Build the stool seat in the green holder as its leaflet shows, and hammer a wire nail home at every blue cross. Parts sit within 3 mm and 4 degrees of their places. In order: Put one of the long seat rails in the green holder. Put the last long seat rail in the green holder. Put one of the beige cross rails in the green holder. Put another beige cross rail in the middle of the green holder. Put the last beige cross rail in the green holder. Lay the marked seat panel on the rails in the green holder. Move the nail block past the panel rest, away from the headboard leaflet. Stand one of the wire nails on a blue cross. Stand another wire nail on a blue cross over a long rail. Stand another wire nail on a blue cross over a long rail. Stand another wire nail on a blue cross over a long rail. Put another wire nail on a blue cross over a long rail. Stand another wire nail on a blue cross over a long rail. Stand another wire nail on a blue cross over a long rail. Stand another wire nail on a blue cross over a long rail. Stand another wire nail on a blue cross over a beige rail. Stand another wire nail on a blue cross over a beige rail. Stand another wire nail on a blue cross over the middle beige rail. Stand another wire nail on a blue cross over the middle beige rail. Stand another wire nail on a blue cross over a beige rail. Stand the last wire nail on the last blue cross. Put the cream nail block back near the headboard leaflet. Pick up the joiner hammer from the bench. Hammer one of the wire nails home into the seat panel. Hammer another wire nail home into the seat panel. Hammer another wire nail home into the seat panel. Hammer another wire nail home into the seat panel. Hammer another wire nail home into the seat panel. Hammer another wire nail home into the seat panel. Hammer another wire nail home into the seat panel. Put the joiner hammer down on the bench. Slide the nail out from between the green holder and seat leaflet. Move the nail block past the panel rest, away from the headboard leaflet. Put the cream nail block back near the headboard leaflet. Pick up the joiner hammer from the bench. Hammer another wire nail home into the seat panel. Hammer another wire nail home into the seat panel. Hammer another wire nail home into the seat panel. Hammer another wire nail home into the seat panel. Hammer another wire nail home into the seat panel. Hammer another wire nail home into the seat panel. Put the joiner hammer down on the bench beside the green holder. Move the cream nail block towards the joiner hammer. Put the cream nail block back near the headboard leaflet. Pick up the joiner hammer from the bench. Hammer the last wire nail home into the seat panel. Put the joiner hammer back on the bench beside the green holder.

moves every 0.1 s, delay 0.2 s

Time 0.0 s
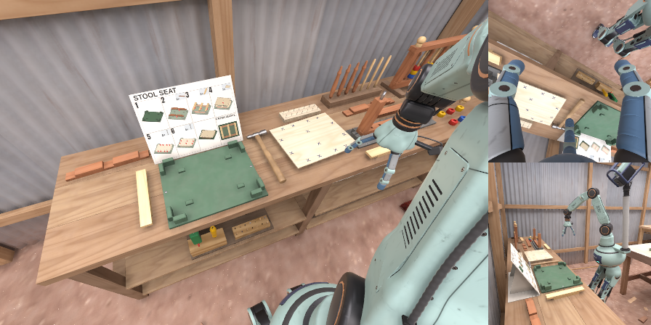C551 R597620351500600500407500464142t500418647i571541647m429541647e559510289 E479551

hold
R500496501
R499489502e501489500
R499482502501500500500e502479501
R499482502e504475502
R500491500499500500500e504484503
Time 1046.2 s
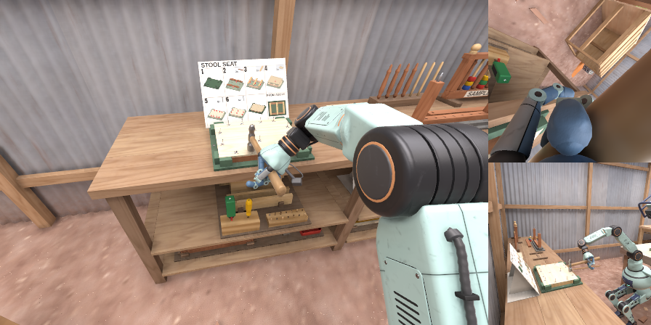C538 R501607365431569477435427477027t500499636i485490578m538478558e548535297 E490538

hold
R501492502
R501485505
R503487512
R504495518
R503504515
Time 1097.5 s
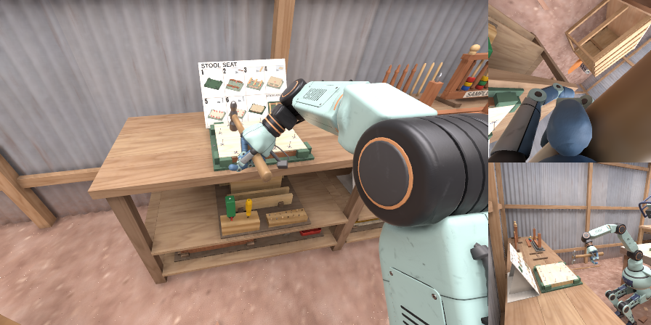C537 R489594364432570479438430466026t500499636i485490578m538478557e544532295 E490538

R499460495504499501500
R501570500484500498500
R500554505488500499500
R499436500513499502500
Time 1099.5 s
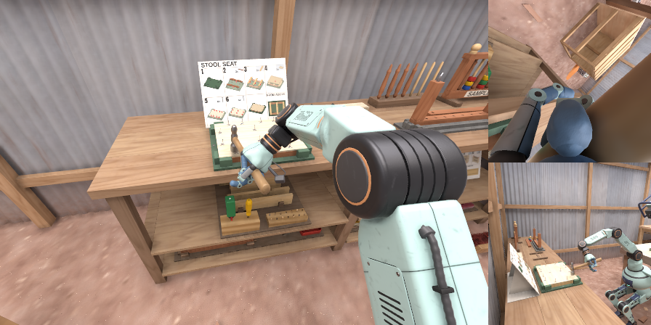C538 R489606364432568471438426473026t500499636i485490578m538478557e543538300 E490538

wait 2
R501501500
R501503500
hold
R500501500i530525443
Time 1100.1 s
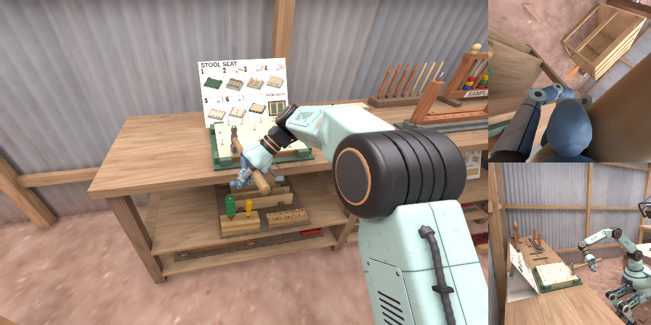C538 R489606364432568471438426473026t500499636i485490578m538478558e543538300 E490538

hold
hold
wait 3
R500452498510500500500m442529462
R500424496515500501500
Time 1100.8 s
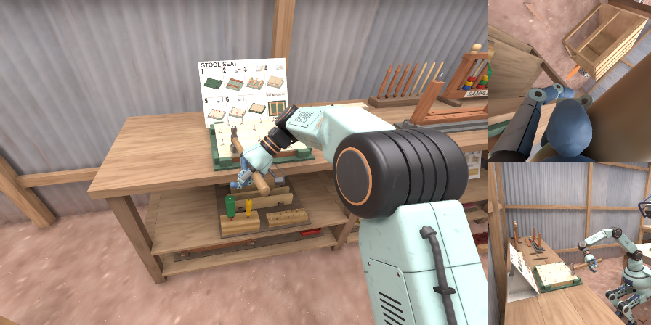C538 R489607364432568472438427472026t500499636i485490578m538478558e543538299 E490538

R501498495502500500500
R501589501484501498500
R500537504493500499500
R500424499516500502500
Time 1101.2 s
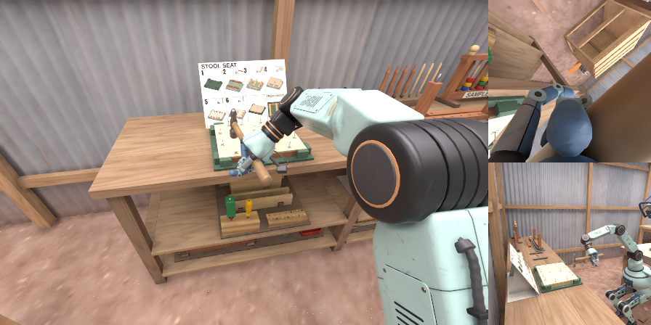C538 R489601364432569475438428469026t500499636i485489578m538478557e544532294 E490538

R499461496505500501500
R501571500485500498500
R500554505488500499500m442528463
R499438500512500502500i530525443
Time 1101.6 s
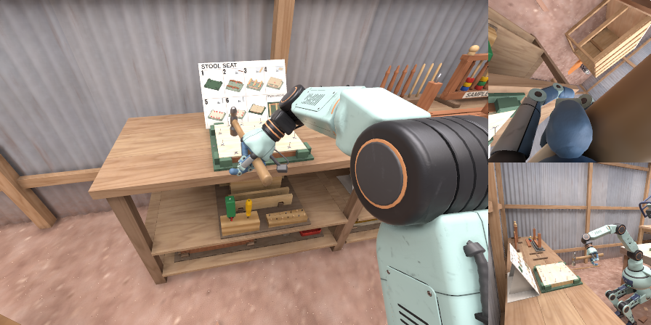C537 R489598364432570478438429467026t500499636i485489578m538478557e544530293 E490538

R499444494507500501500
R501552499488500498500
R500568505
R500461501507499501500
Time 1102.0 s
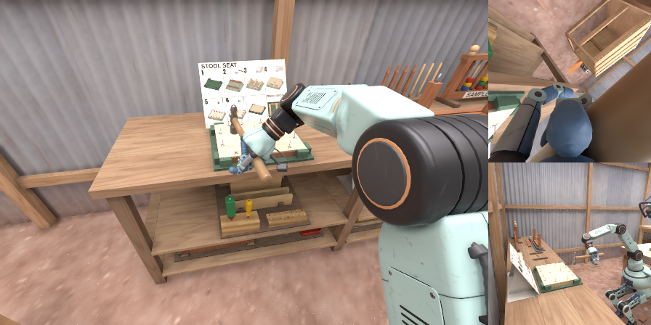C537 R489596364432570479438429466026t500499636i485489578m538478557e544530293 E490538

R500432494511499501500i530524443
R501524498494500499500
R501576503484500498500
R499487503502500501500
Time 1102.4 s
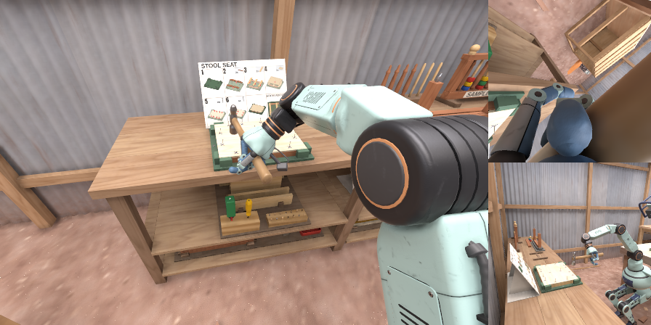C537 R489593364432570480438430465026t500499636i485490578m538478558e544530293 E490538

R501424495514500501500
R500502497498500499500
R501579502483500498500
R499511504497500500500
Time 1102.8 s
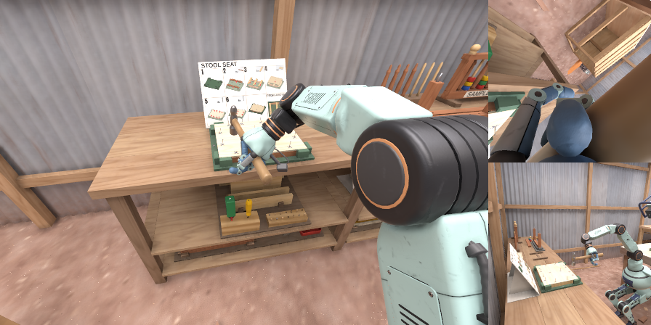C538 R489592364431570481439430464026t500499636i485490578m538478558e544530293 E490538

R501419497516500501500
R499480496501500500500
R501579501483500498500
R500535505492500500500
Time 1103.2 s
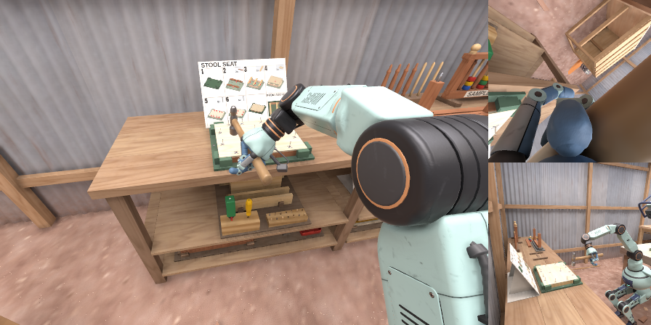C538 R489590364431570482439431463026t500499636i485490578m538478558e544530293 E490538

R500422500515500502500
R499461495503499501500
R501570500484500498500
R500554505489500499500
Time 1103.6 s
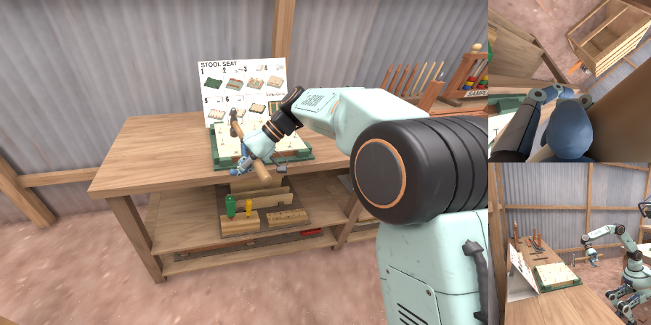C538 R489590364431570482439430463026t500499636i485490578m538478557e544531293 E490538

R500437500513500502500
R499445494507500501500
R501550499488500498500
R500567504486500498500
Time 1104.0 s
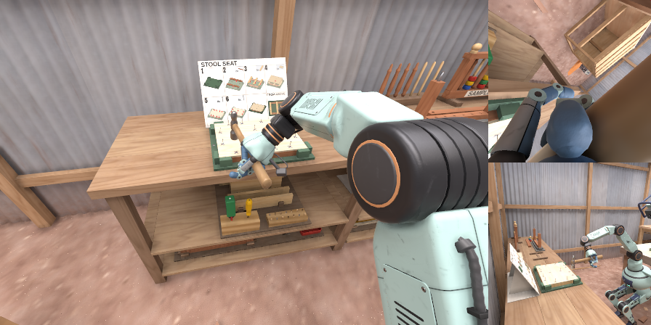C538 R489591364431570482439430463026t500499636i485490578m538478557e544532294 E490538

R500459501508499501500
R500432494510499501500
R501525498494500499500
R501576504485500498500
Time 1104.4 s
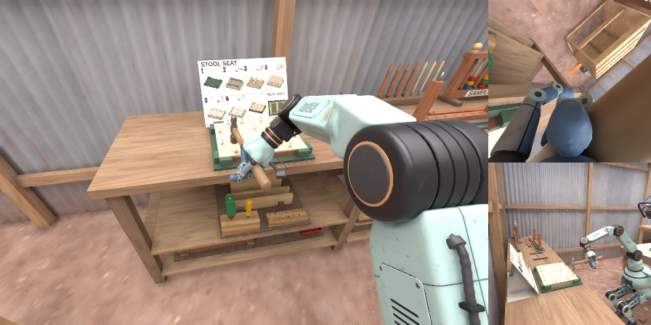C538 R489593364431570479439429465026t500499636i485490578m538478558e544533295 E490538

R500485503503500501500
R501424495514500501500
R500500497498500500500
R501580502484500498500
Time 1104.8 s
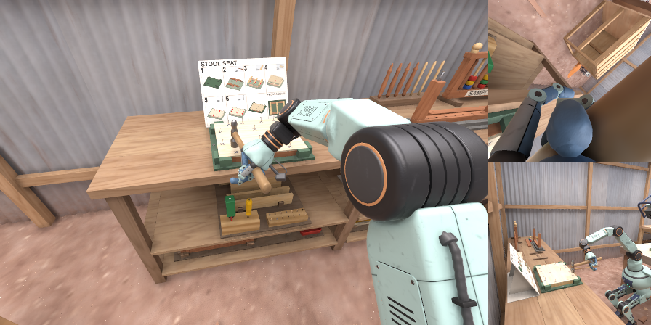C538 R489596364431570479439429466026t500499636i485490578m538478558e544534296 E490538

R499510504498500500500
R500419497515500501500
R499479497501500500500
R501582501483500498500
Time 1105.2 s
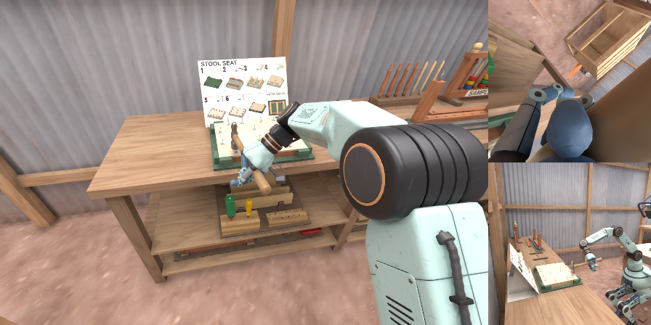C538 R489598363432570478438429466026t500499636i485490578m538478557e544535296 E490538

R500547505490500500500
R500448502510500501500
R499448498
R500493501499500500500
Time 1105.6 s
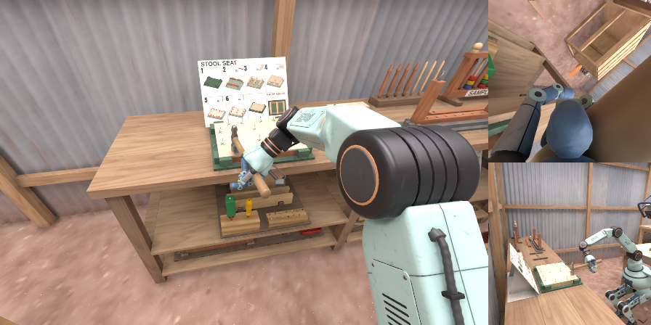C538 R489608364432569475438428469026t500499636i485490578m538478557e544536297 E490538

R500522503495500500500
R500521501496500500500
R501514499498500499500
R501509500500500499500
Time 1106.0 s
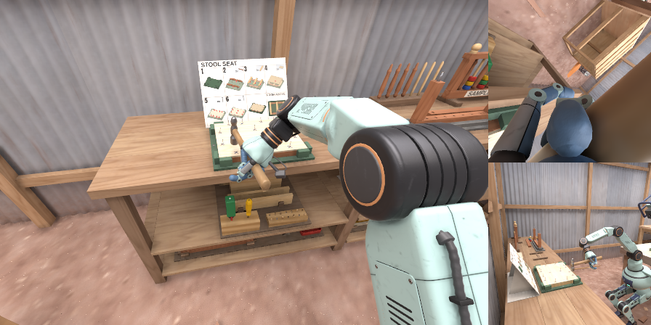C538 R489601364432569475438427470026t500499636i485490578m538478557e544535296 E490538

R501506500501500500500
R500504500501500500500
R500502500
hold
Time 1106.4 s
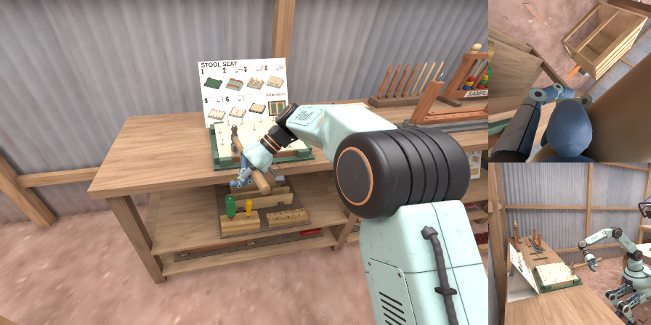C538 R489606364432568472438427473026t500499636i485490578m538478557e544538299 E490538

hold
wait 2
R501501500
R501503500
hold
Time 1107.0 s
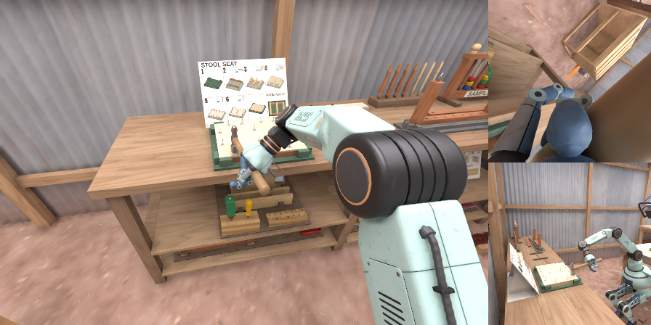C538 R489607364432568472438427473026t500499636i485490578m538478557e543538300 E490538

hold
hold
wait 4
R502493501
R505486501
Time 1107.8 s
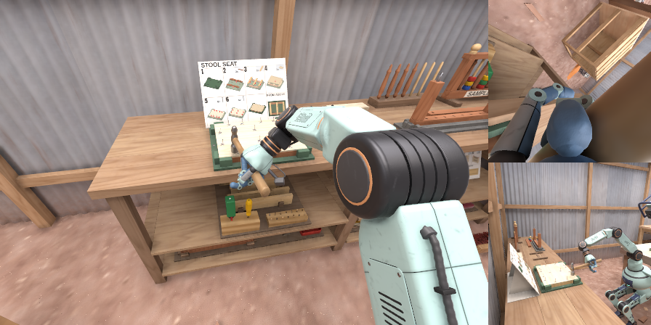C538 R489607364432568473438427472026t500499636i485490578m538478557e543538299 E490538

R512487502
R517493504
R514500504i530525443
R508504502
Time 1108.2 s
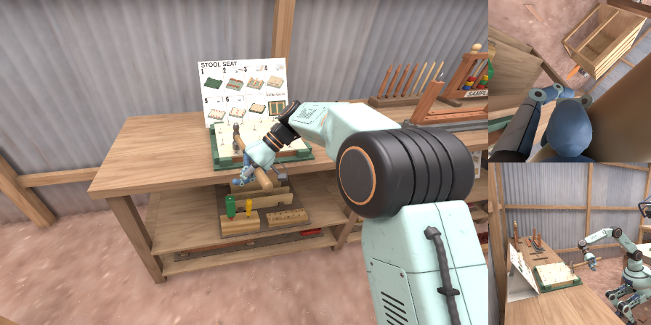C538 R492604365432568472438427473026t500499636i485490578m538478557e545537299 E490538

R503507500
R501508500503500499500
hold
R500500500
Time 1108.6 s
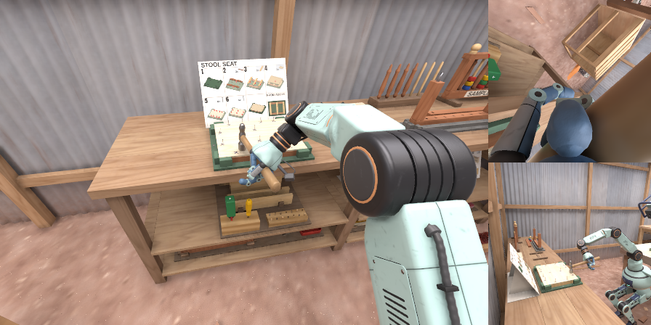C538 R496606366432568472438426473026t500499636i485490578m538478557e546538300 E490538

hold
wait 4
R501501500
R501503500
R500503501
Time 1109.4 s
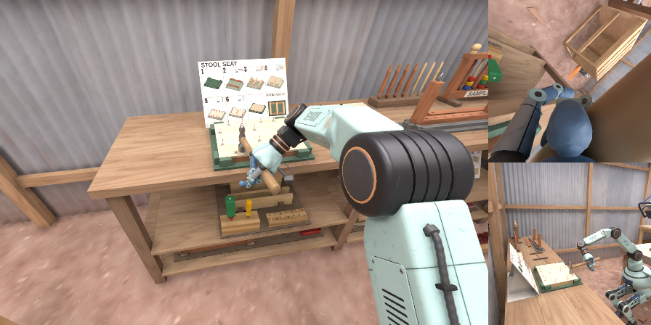C538 R496607366433568472437427473026t500499636i485490578m538478557e546539300 E490538

Ri530524443
R500500500
hold
hold
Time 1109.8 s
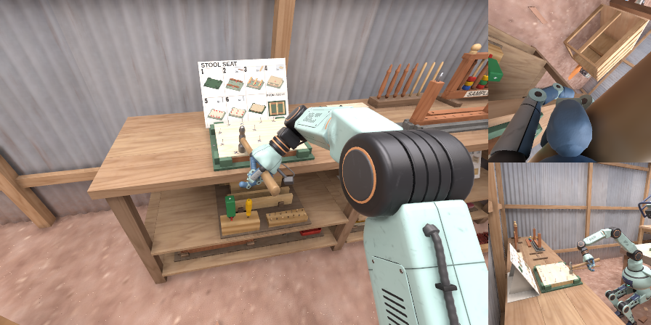C538 R496608366433569473437427472026t500499636i485490578m538478557e546539300 E490538

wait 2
R499492500
R497486500
R491483499501500500500
R486483497
R485486497
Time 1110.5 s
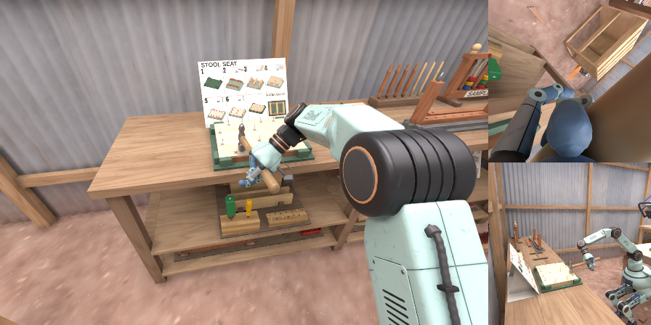C538 R495606366433569473437427472026t500499636i485490578m538478557e546538300 E490538

R488491498502500501500
R494495500
hold
hold
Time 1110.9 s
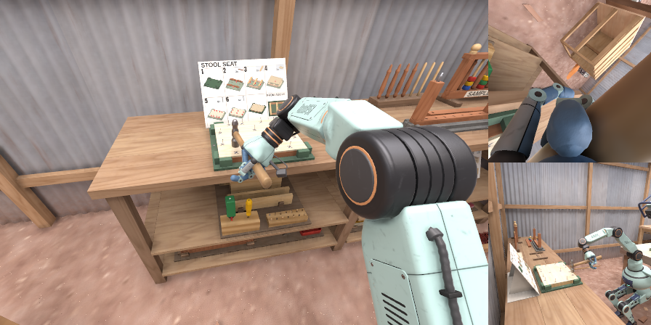C538 R490600364433568472437427473026t500499636i485490578m538478557e544537298 E490538

hold
R500499500
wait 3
R501467502515499501500
R502452502523499501500
